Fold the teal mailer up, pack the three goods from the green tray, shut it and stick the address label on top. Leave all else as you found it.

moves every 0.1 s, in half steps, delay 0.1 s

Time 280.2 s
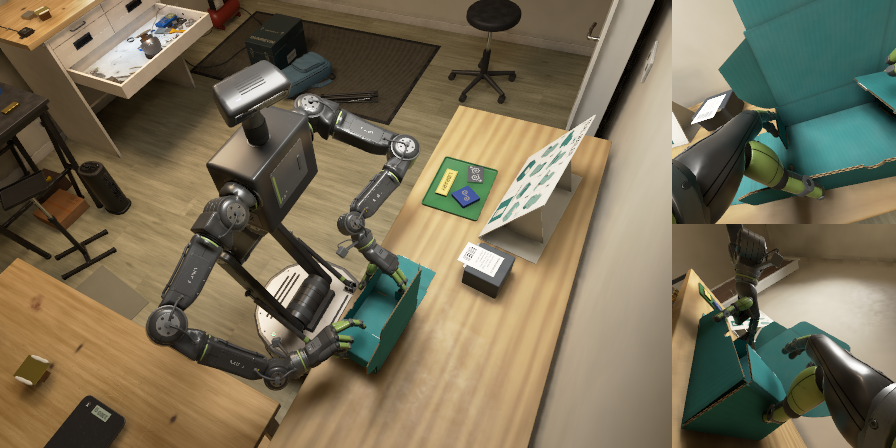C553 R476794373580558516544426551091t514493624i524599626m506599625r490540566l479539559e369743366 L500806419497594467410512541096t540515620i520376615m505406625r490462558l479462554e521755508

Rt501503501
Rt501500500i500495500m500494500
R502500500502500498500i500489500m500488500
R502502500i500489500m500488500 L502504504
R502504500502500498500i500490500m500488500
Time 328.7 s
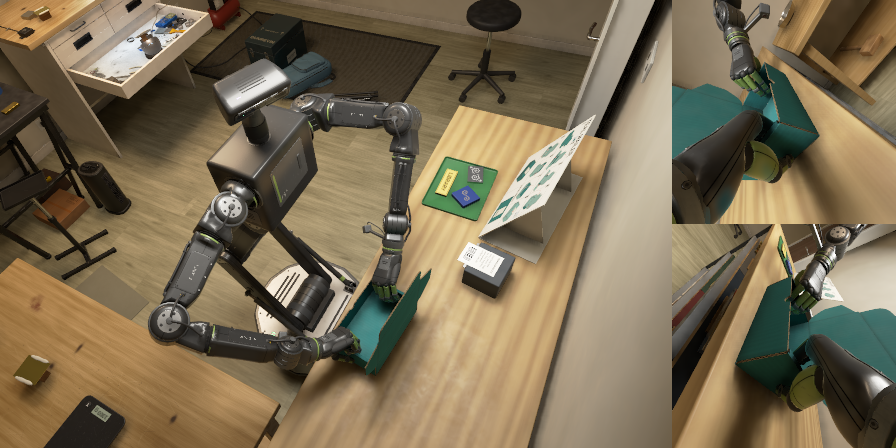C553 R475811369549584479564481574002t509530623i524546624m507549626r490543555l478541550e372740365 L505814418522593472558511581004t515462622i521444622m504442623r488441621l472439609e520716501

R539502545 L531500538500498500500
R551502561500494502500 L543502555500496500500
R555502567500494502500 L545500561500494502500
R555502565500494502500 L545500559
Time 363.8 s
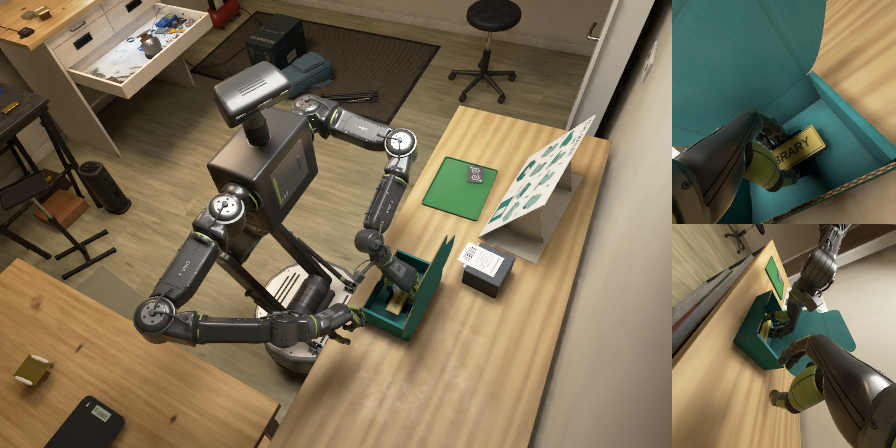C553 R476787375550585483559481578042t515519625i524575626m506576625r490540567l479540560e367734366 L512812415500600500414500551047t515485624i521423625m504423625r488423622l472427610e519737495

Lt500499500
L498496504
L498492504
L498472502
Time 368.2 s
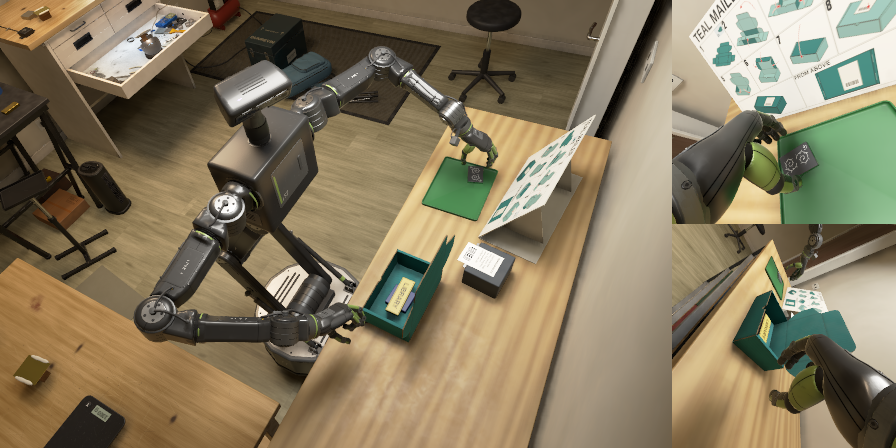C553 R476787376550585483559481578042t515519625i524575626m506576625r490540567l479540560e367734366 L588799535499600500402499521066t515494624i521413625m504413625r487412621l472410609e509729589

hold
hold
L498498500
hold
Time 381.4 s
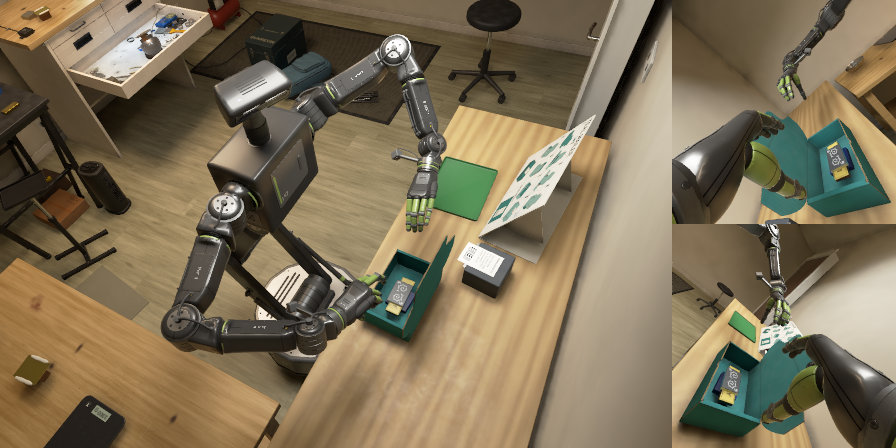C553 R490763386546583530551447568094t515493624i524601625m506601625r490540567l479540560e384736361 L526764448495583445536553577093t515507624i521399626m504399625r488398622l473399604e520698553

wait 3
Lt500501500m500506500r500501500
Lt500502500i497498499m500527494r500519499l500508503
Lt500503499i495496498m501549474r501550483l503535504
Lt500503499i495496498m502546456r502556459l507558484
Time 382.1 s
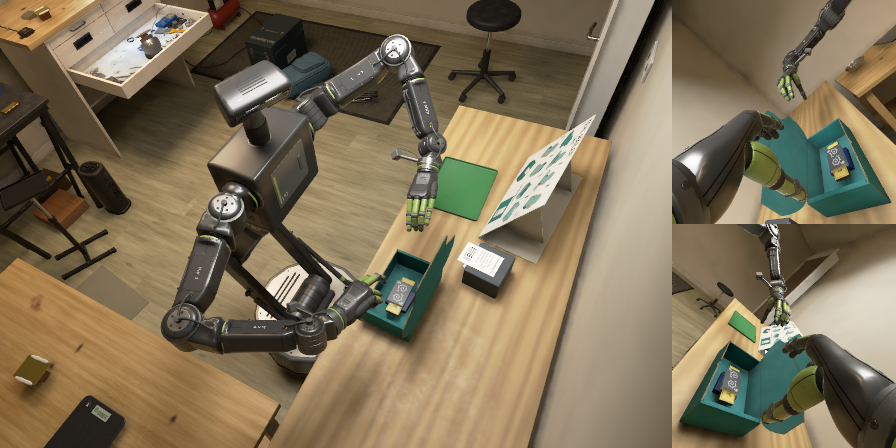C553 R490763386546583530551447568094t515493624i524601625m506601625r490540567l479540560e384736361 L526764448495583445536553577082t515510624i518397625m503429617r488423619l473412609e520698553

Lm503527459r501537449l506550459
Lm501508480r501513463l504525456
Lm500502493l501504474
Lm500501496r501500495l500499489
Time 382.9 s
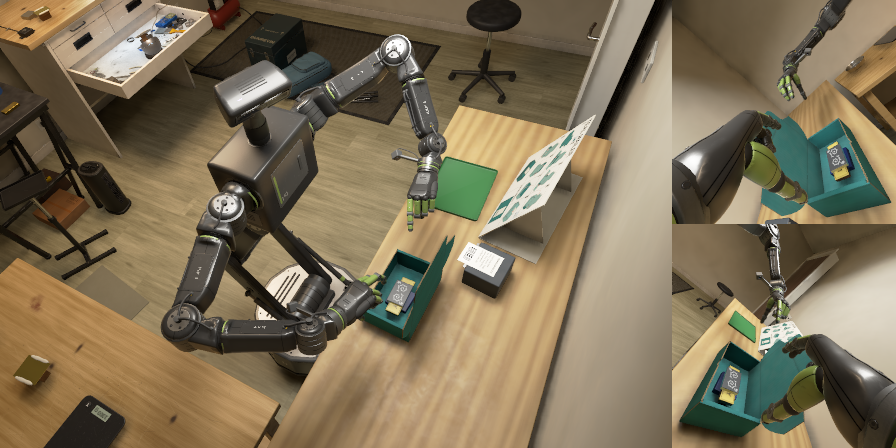C553 R490763386546583530551447568093t515492624i524601625m506599625r490540567l479540560e384736361 L526764448495583445536553577071t515512623i515395624m506457575r490460566l479461560e520698553

Rt501496499i493504499m499451470
Ri493503499m501456458
Rt500497499m501476464
Rm501492481
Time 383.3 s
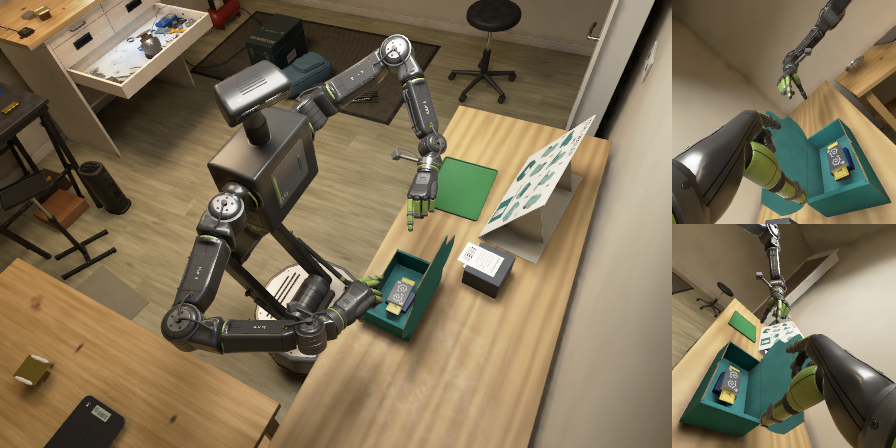C553 R490763386546583530551447568072t515489623i515605624m506546585r490540567l479540560e384736361 L526764448495583445536553577071t515512623i515395624m506457575r490460566l479461560e520698553

hold
Rm500499495
hold
Rm500500497
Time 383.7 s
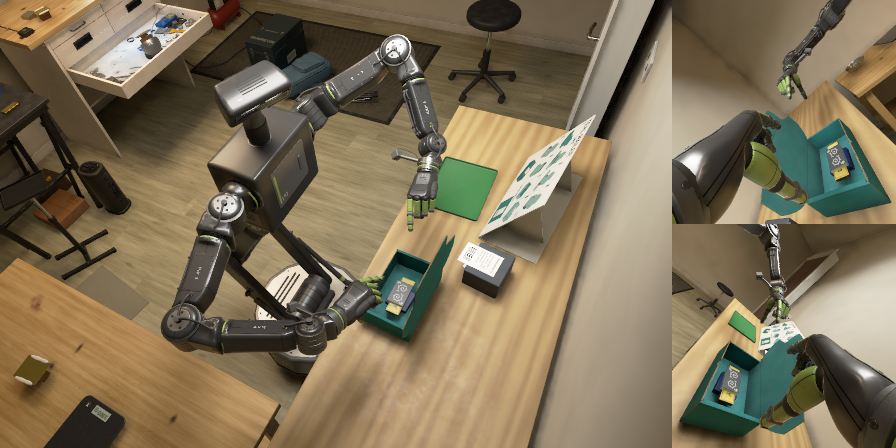C553 R490763386546583530551447568072t515488623i515605624m506543575r490540567l479540560e384736361 L526764448495583445536553577071t515512623i515395624m506457575r490460566l479461560e520698553

hold
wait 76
R508490496500490502500t500515501i500490501 L510490498502510502500t501485501i500517502e502496482
R516482490502482506500t500517501i500488501 L522482494502518504500t501484501i500518502e506496464
R522480486502478506500t500514501i500487501 L526482492504522506500t500486501i500515501e509502460
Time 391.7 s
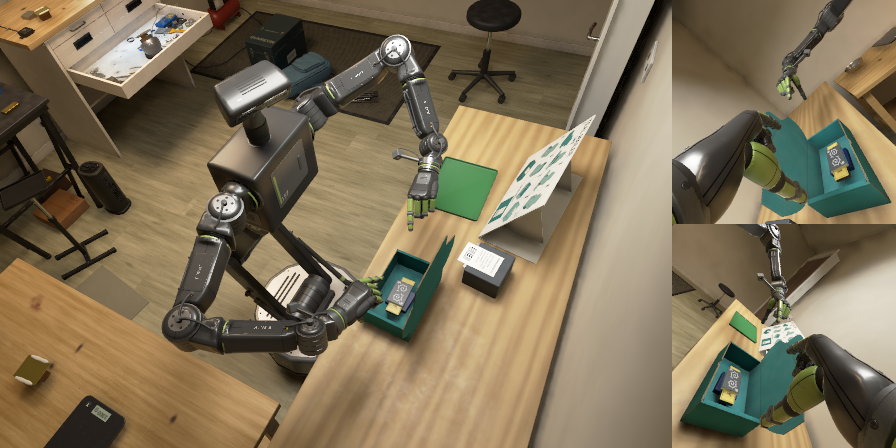C553 R490762386545583532549447569067t515491624i515602625m506544575r490540567l479540560e386736361 L526763448493584446538553576066t515508624i515399624m506457575r490460566l479461560e520698552

R522482486502478506500t500506500i500488500 L526482490504522504500t500490500i500504500e513512462
R524482486500478504500t500507500i500495500 L526482490502522502500i500505500e515518460
R526480484498478502500i500496500 L528482490502522502500t500494500i500505500m500500499l500500499e515524458
R530482482496478500500t500505500i500496500r500500499 L532486486500520498500t500483499i501518499m500500497r500500498l500500498e517532452
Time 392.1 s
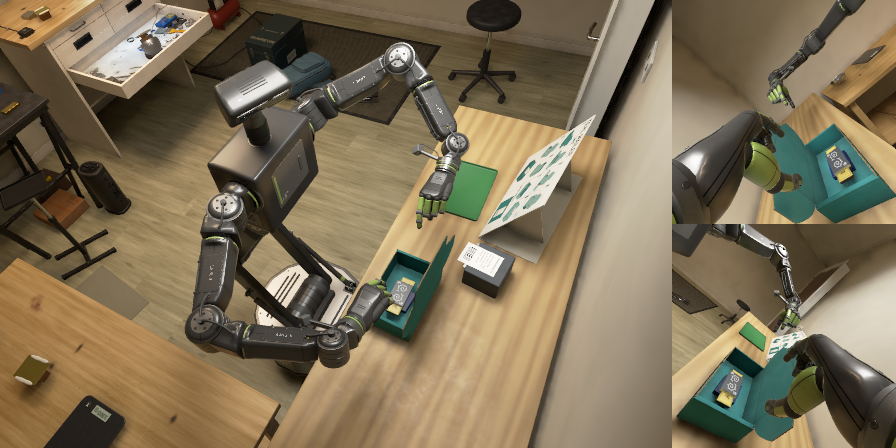C553 R495759382535585540539448576044t515506624i515586625m506544575r490540567l479540560e400736360 L532760445482585450549552570041t515491625i515413626m506457575r490460566l479461560e523700543

R536486480492480496500t501514499i501484499m500500497r500500497l500500498 L538488483498520494500t500495500i500505500m500500499r499500500l500500499e515536450
R542492481490484492500t500505500i500495500m500500499r500500499l500499500 L540492479494516488500t500504500i500496500m500500501r500500501l500500501e515540452
R542496481486486488500t500497500i500503500m500500501 L540498477492512484500t500509500r500500501e513540456
R540498483484488484500r500500501l500500501 L538500477492510482500e511540454
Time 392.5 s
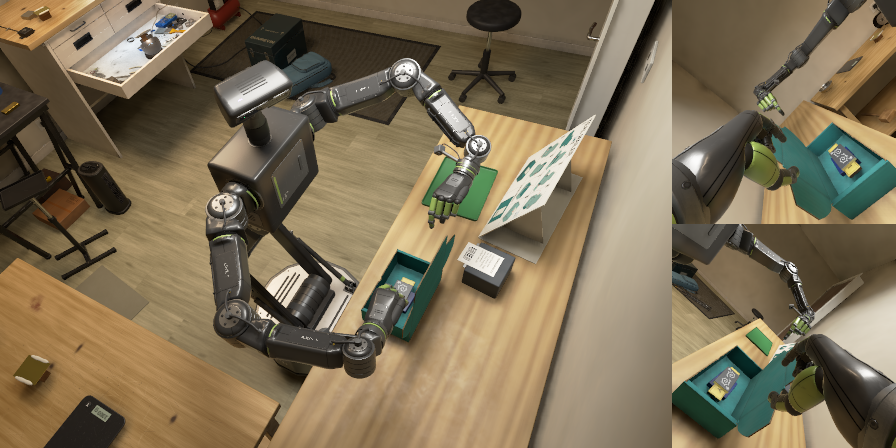C553 R505757377532586541524451584028t515517624i515577625m506544573r490540565l479539559e420734363 L542758440479585452563550560033t515486625i515419626m506457574r490460566l478461559e526709531

R538500485486492484500m500500501 L536502478492508482500e507538456
R524520494490496492500 L518522484494504488500
R510536508494498498500 L500538490
R504546514 L490544492500500498500
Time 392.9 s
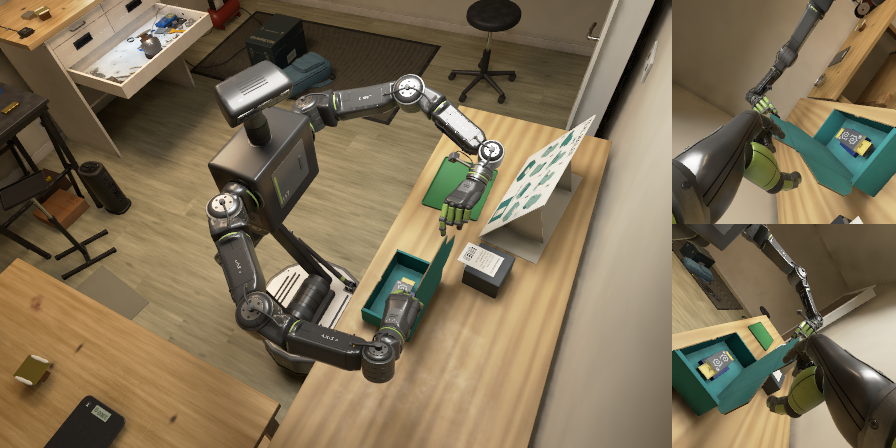C553 R512760373537586535515457589038t515510624i515583625m506544575r490540566l479539559e427735366 L548761435485585449570545555038t515490624i515417625m506457574r490460566l478461560e527716525

R502546516 L488546494502500498500
R504546514498500500500 L490546494
R504542512498502502500 L494544494502498500500
R502526508506510508500 L498526496506490510500
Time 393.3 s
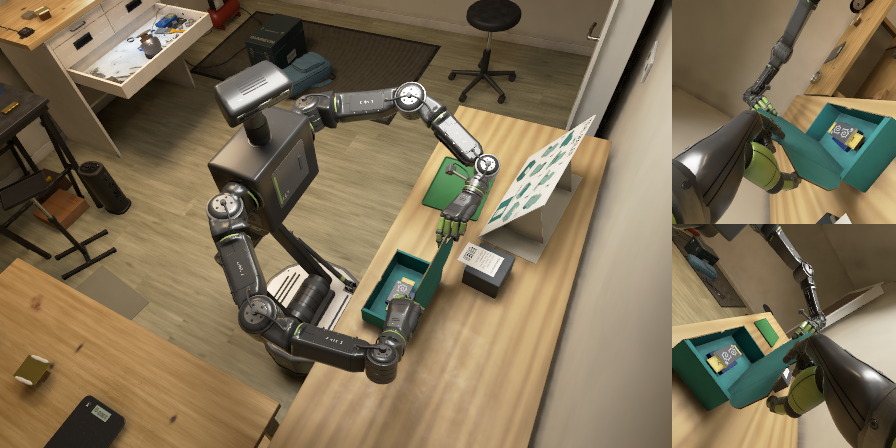C553 R513769376537586534515458590038t515510624i515583625m506544575r490540566l479539559e427738366 L546771433485585450571544555038t515490624i515417625m506457574r490460566l478461560e528719524

R500510504514520514500 L502510500508482522500
R498502502518524518500 L500502502510480528500
R496500500520524518500 L498500504510480528500
R494500504518526516500 L496500506508474522500i499500500
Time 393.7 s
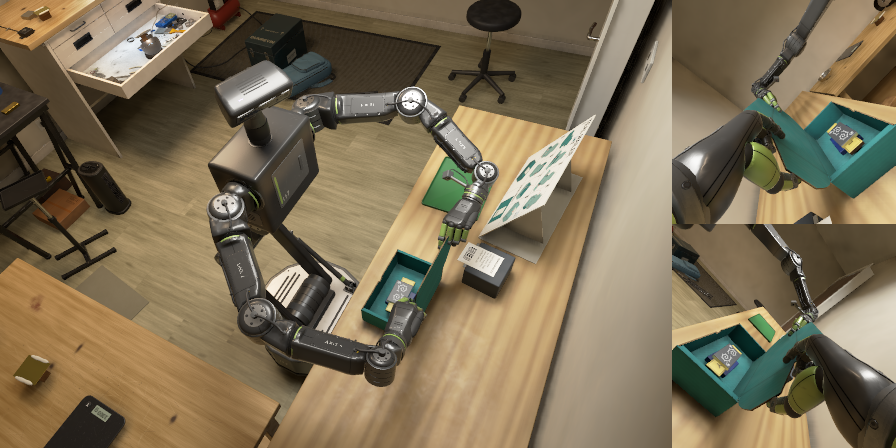C553 R513774376532587539533452581038t515510624i515583625m506544575r490540566l479539559e424741365 L546775432477586453555551566038t515490624i516416625m506457574r490460566l478461560e528723524

R492500508516530514500 L492500508506468514500
R488500510512534510500 L488498508504466510500i499501500
R488500510508536506500e438496485 L488496508502464508500
R488500510504536504500t503500501i499500500e438490487 L488496508502464504500
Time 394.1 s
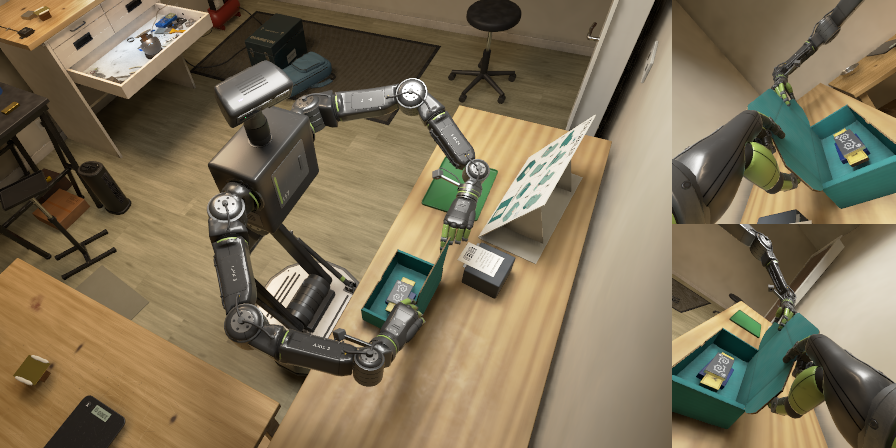C553 R512774377532585541552448568038t513510624i516583625m506544575r490540566l479539559e416742363 L545775433478585452535553577038t514489624i516416626m506457574r490460566l478461560e529720532

R490500510502536504500t504499501 L488496508502464502500
R490500512500536502500 L488498506502462500500
R492498512500534500500t505498500 L488498506500466500500t503501501
R494498508500522500500t505498500 L492498504500478500500i499501500
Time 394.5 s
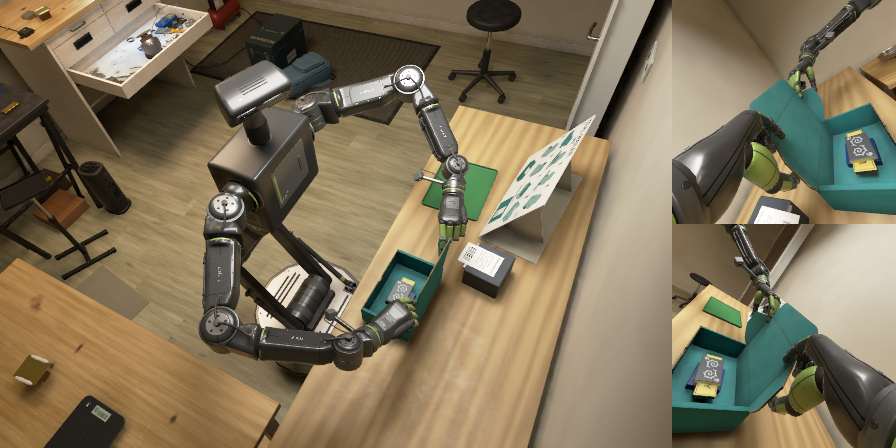C553 R510774379540586532569448550038t513511625i516584625m506544575r490540566l479539559e403740360 L543775434491585449511552585038t513489624i515417626m506457574r490460566l478461560e528717543

Rt503501500i499496500 L498498502t504501500
Rt502507500i500492500m500500497r500500498l500500498 Lt504501500
Rt501510499i500490499r500500497 Lt505501500i499499500
Rt501507499i500495499m500500497l501500497 Li498499499
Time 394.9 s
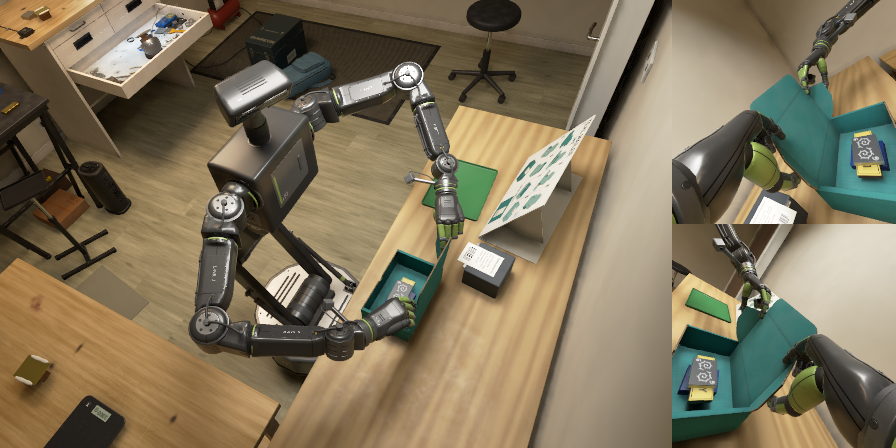C553 R510774379543586528574448544033t514513625i515578626m506544573r490540565l479539558e399739360 L542775434496585448503552585038t514490625i515418626m506457574r490460566l478461560e528717546

Rt502496500i500507500m500500502r500500502l500500502
R498496506t502493500r500500502l500500502
Rt503493500 Lt503500500i499498500
Rt503495500i499504500r500500501 Li499497500
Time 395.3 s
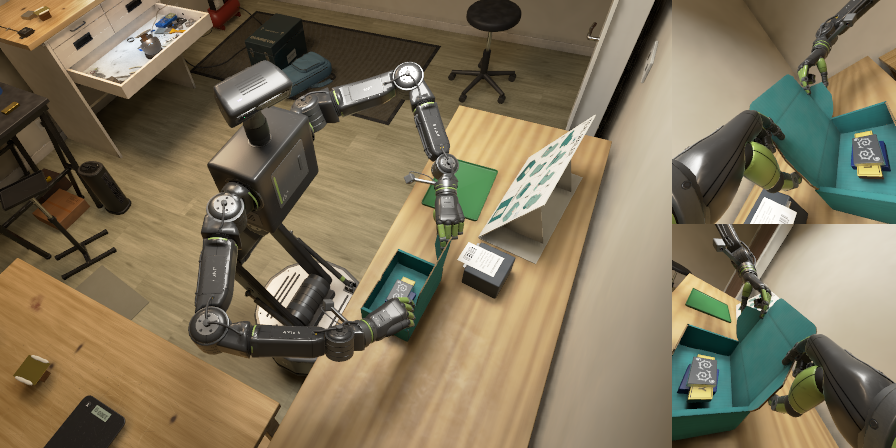C553 R510774379543586528574448544035t513512624i516580625m506543573r490540565l479539559e399739360 L542775434496586448504552585038t515490625i514418625m506457574r490460566l478461560e528717546

Rt503496500i499504500
Rt504497500i499504500e506480498
Ri499504500 Li500497500
Rt504499500i499504500
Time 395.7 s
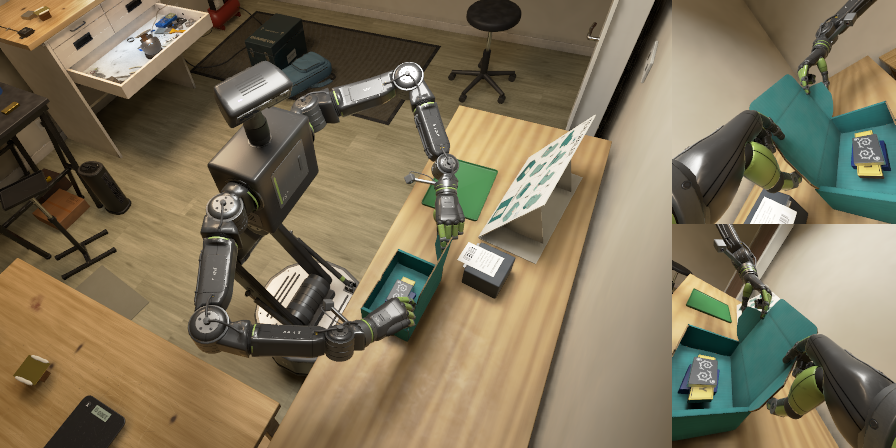C553 R510774379543586528574448544041t514508624i515582625m506544574r490540566l479539559e399736360 L542775434496586448504552586038t516490625i514417625m506457574r490460566l478461560e528717546

Rt503500501
R498498502500500500500 L498498502500500500500t502501500i500497501
R500498504500508500500t501512500i500490500 L496498502500494500500t500490500i500511501
R502496510500524500500t500511500i500488500 L492496498500478500500t499489500i500512500
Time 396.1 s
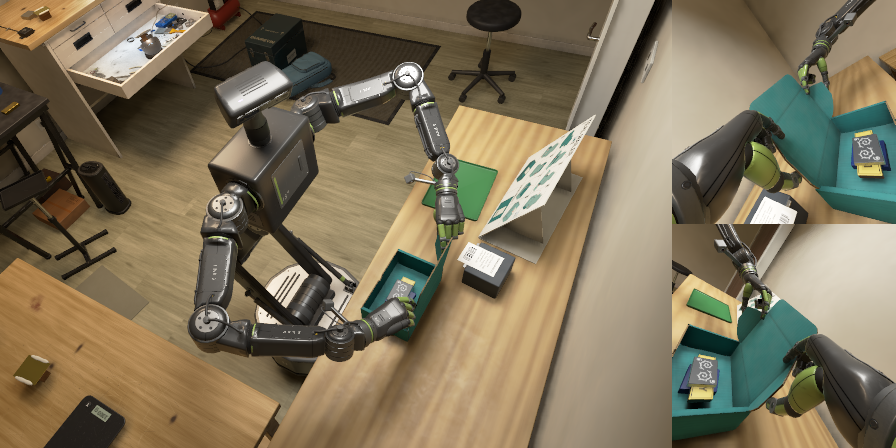C553 R510774379544586528574448542039t515509625i515582626m506544574r490540566l479539559e398736360 L542775434497586448502552586036t515489625i515418626m506457574r490460566l478461560e528717546

R502496514500534502500 L488496494500466500500t500489500
R502494516498538502500t502505500i500499500 L486494494500462500500t502485498i502512498m500500499r500500499l501500499
R504494518498534500500t503513498i501487497m500500499r500500499l500500499 L488494494500466500500t504470492i503525492m500500497r500500497l501500497
R504492514500528498500t504529493i503472491m500500497r500500497l500500497 L492494496500472500500t506459485i505535485m500500497
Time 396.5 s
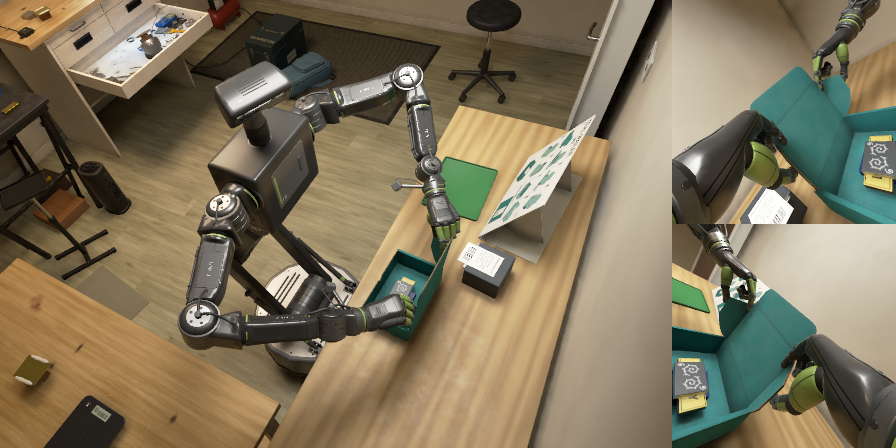C553 R510774381548586516583450524028t513515625i516572625m506544574r490540566l479539559e395731360 L540775432509586449483551584018t513478624i516433625m506457574r490460566l479461559e528721549

R506492516502520498500t506541486i506462483l501500497 L496494496500476500500t502505501i499490502m500500501r500500501l500500501
R502492508500520500500t506531489i504477490m500500497r500500497e536406520 L496494496500478500500t503516504i497480505l500500502
R500492500498522500500t506516495i501495498m500500497r500500497l501501498e520440514 L496496498500482500500t505521505i496477505
R500490498498520498500t507504500i499506503m500500497l501501498e506486504 L494498500500484500500t505515503i498489502
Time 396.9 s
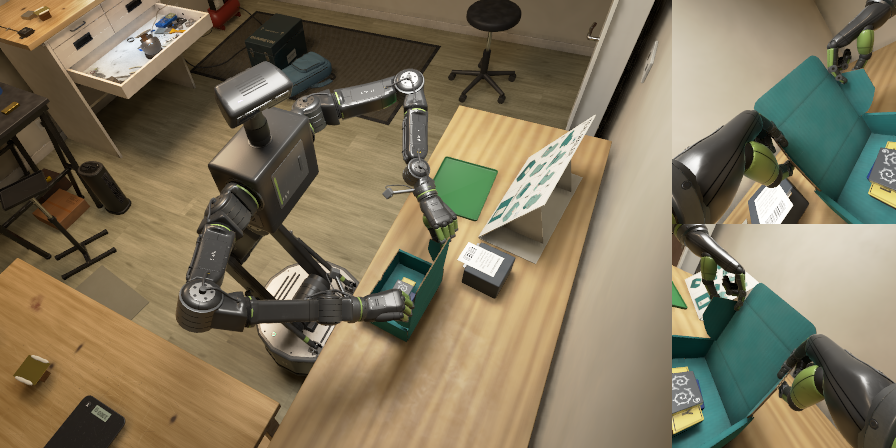C553 R512773383551586509585448511000t509536620i518549619m506544570r491540562l479539556e400712363 L540774431517586452468551580016t513475624i516431625m506457574r490460566l479461559e528725548

R498498504498516502500t507499502i499510504m500500497r500500497l500500498e504500500 L494496498500484500500t505509501i499494501
R498498504498516502500t507495502i499511503m500500497l500500498 L494498498500486500500t504504500i499497500
R500498508500516502500t506493502i498511503m500500497r499500497l500500498 L496498498500484500500t504500500i499498500
R502496510500524500500t505494502i498508502m500500497r499501498e524486506 L496498498500476500500t503498500i499499500
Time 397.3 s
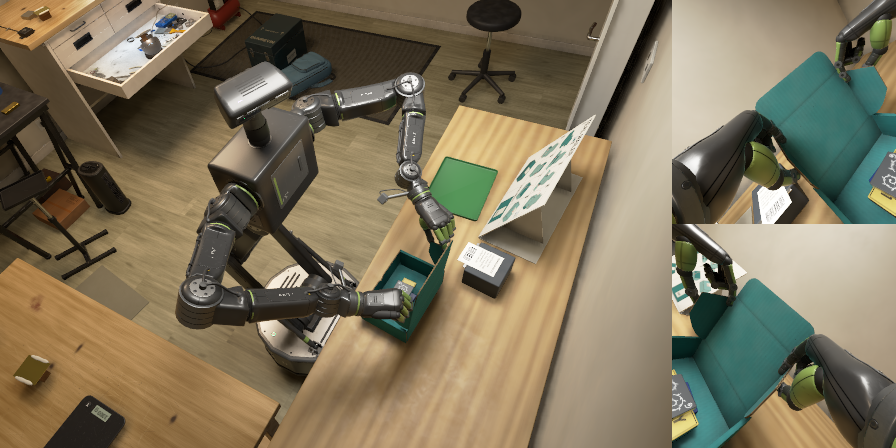C553 R512773383551586501586449498004t510533622i517560623m506544566r490540559l479540553e402709364 L540774430524586455458551575029t515485625i515425626m506457574r490460566l479461559e529727545

R504496514498532500500t505494502i499508502m500501499r499502500l500501500e532488506 L494498496500468500500t503497500
R504498514498536502500t505494502m500500502l500500501e540494507 L492498494500464500500t502496499i499500499
R502500514500534502500i499507501m500500504r500500502l500500502e540500505 L492498494500466500500t502496499i499501499
R500498510500520500500t504496501m500499504r500500503l501499503 L494498498500478500500t503495499
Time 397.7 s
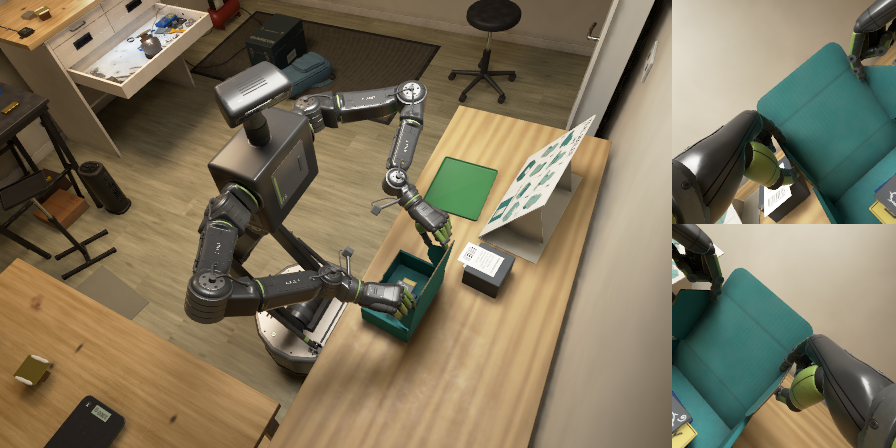C553 R513772384549586489584449480012t512527623i516564624m506544566r490542559l478541553e406707365 L539774429533586461443551564027t515483625i514425626m506457574r490460566l479461559e530728538

Rm500500503r500499503 Lt503495499i500502500
R500498504500502500500i499504501m500500503r500500503l501499502 L498496502t502495499i500503500
Rl500500502 Lt502495500i500504500
Rm500500502r500500502 Lt502495500i500505500
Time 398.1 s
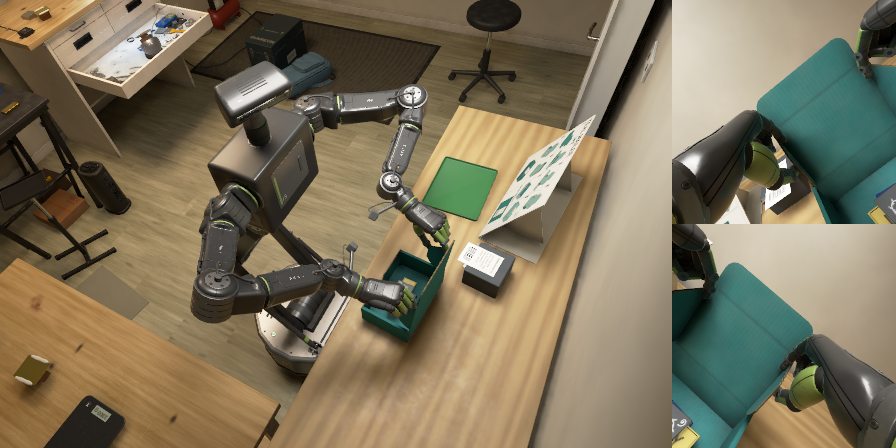C553 R512773385548586486583450475015t512526624i516567625m506543571r490541563l479539557e410707365 L539774429535586464439551561023t516480624i515426626m506457574r490460566l479461559e530729534

Rt503498500 Lt502495500
Rm500500501
R500496502m500500501l500500501 Lt501495499i500504499
Li500504499
R500496504 Li500504499
R500496504m500500501r500500501 Lt502496500
hold
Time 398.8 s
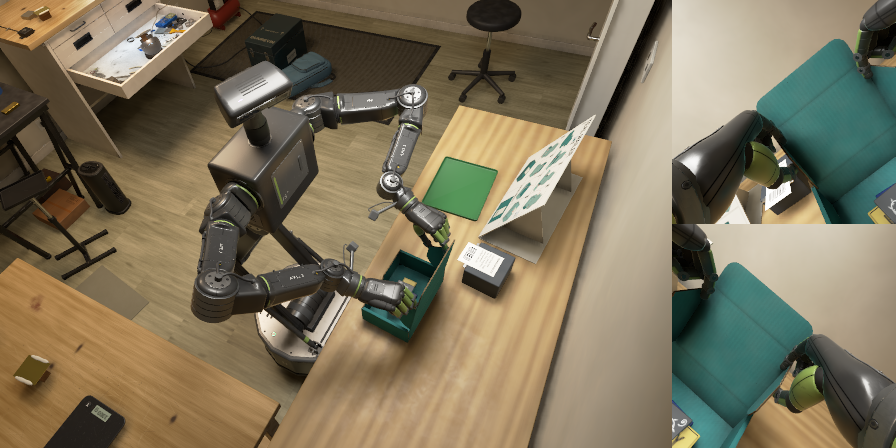C553 R513773385548586486583450475016t512524624i516568625m506543573r490541565l478540558e410707365 L539774429535586464439551561019t515477624i515429625m506457574r490460566l479461559e530728534

Ri499503500 Li500503500
Lt502499500i501500500
R492498504498492496500t503498501i499504501 L498498506498508496500t502503500i501497500
R484498504496480492500t503495501i499507501m500500501l501499501e454542481 L496500512496522494500t502504500i500496500
R478498506494474492500t503493500i500508500r500500501e440556479 L494500516496530492500t501504500i499496500
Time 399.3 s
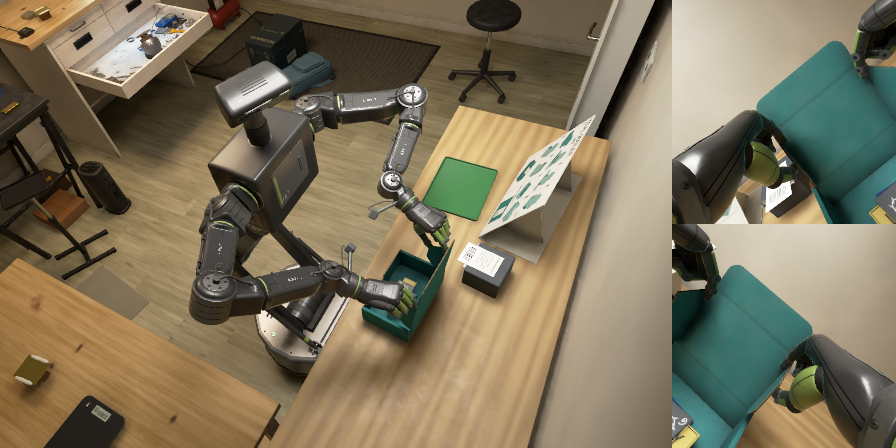C553 R511773385552585488583447482019t513523624i515570626m506543573r490541565l478539559e405711363 L539774430534585460445553565023t515480624i516427625m506457574r490460566l479461559e530729538

R476498504494472492500t503493500i500507500 L494500516496532492500t501503500
R480498502496472492500t503494500i500506500 L496500514496532492500t501503500
R486496498498472494500 L498498512496532494500i500499500
R490494496498470498500i500501500 L502496512498532496500
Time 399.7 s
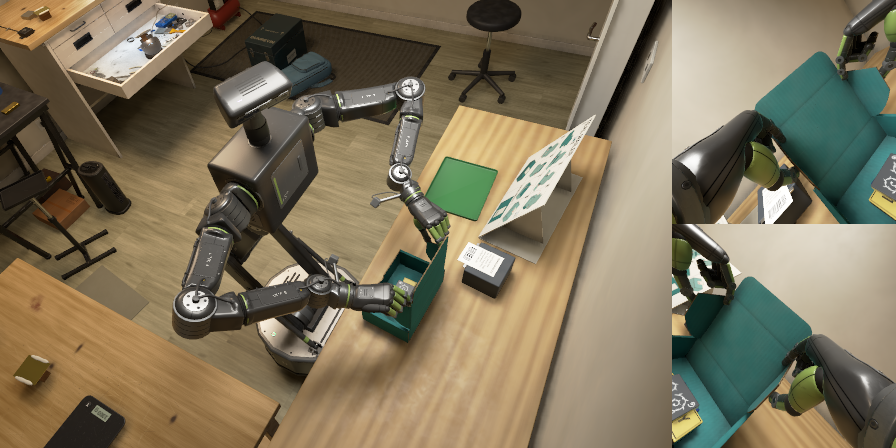C553 R507772385558582496582442501030t515515624i515578625m506543574r490541566l479539560e393720361 L537774432528582450466557574027t515483624i515425625m506457574r490460566l479461559e529731548

R494492494498470500500 L504492512500532498500i500499500
R494488494498470502500 L506488512500532498500
R492484494500470502500 L504486512500534500500
R486464494500472500500 L502466518502532500500
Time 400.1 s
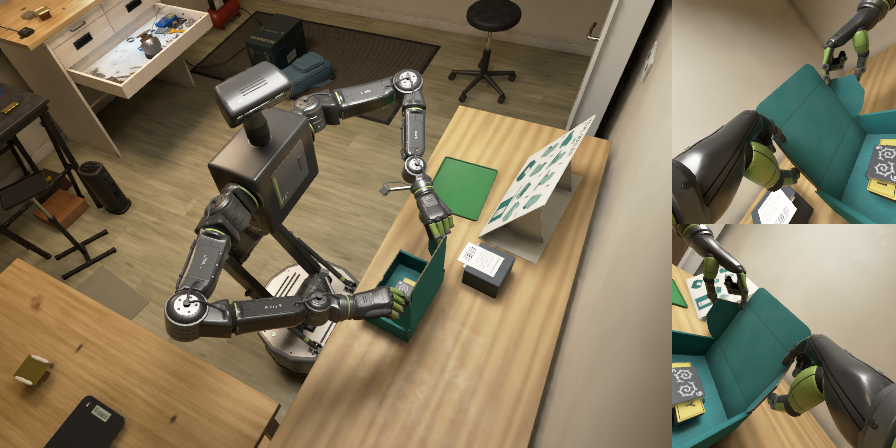C553 R506770383556582508580443521032t515514624i515578625m506543574r490541566l479539560e390721361 L538772434516582445486557581028t516484624i515424625m506457574r490460566l479461559e527727554

R476442492500474500500t501501500 L498440526502530498500t501499499
R476448488508482506500t500501500e484486504 L490438514502514500500t500499500
R480476484520496516500e496494502 L482456492504492504500t499499500
R486498480528504520500t499501500e502498500 L476472476504480508500
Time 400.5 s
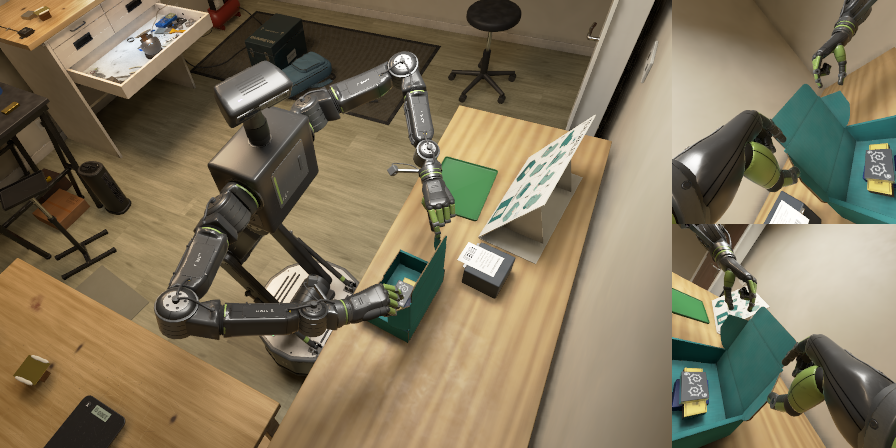C553 R501762381550584521580446527031t516515624i515578625m506543574r490541566l479539560e386719362 L536761436510583445493556583028t516483624i515424625m506457574r490460566l479461559e525712554

R490502480528506520500e506502498 L478476472504476508500e496462464
R490502480528506520500e506504498 L478472472504476506500e495456460
R486502482528506520500e506506498 L476472474504476504500e493458458
R484500484528506520500e506508498 L474472476504476504500e491460454
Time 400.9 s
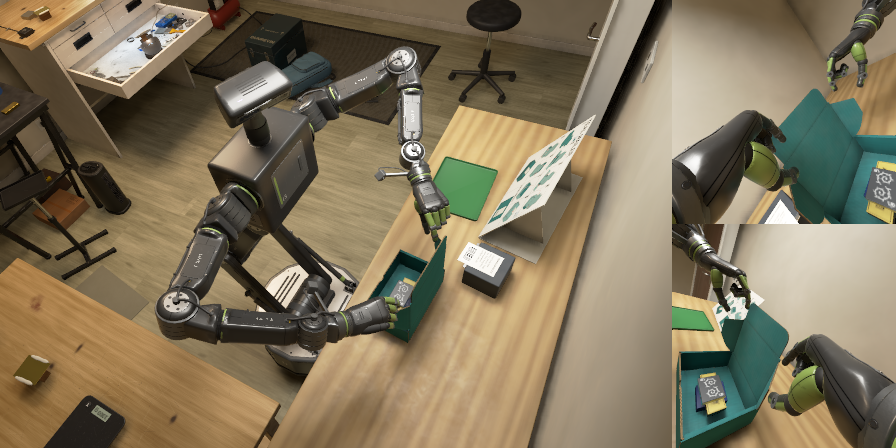C553 R498763376538584538588454512030t515515624i515578625m506543574r490541566l479539560e386720362 L532756429516585450475552582027t515483624i515424625m506457574r490460566l479461559e524704546

R486502484528504520500e508510498 L476472476504476506500e487458452
R486504482528504520500e512510498 L476474476504476506500e485460450
R486504482528506522500e510510498 L478474476504476506500e481460448
R486504484528506522500 L478472474504476506500e479460446
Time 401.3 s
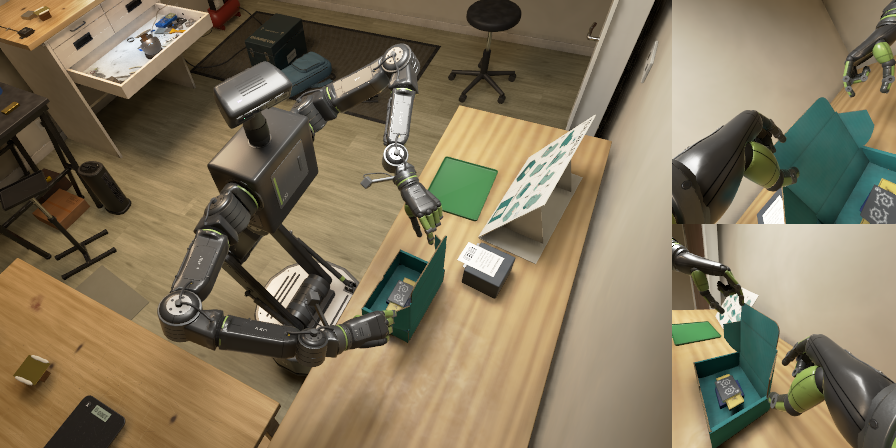C553 R495764373528580553594466501030t515516624i515578625m506543574r490541566l479539560e387721361 L528751424520587455460549578027t515483624i515424625m506457574r490460566l479461559e521697538

R486506484528506520500 L478472474504476506500e475460444
R486506484528506520500 L476474476504476504500e471462444
R484508484528504520500 L478474476504476504500e469466444
R488512482528504520500 L490476470504478506500e471474444
